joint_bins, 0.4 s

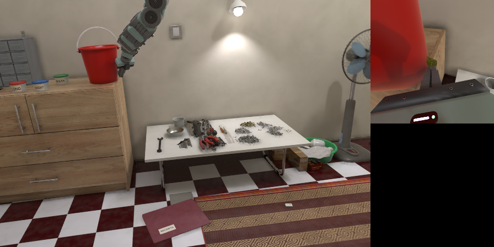R joints 9 3 -25 20 -21 -18 140, 706 270 759, 61 36 -71, 52 -86 0, 2. Torso joints 290. Base. Camera -1153 4 1065, 94 -7 -34, -9 -99 -6

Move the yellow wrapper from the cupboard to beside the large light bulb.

126 130 126 124 116 132 142 1 128 128 128 128
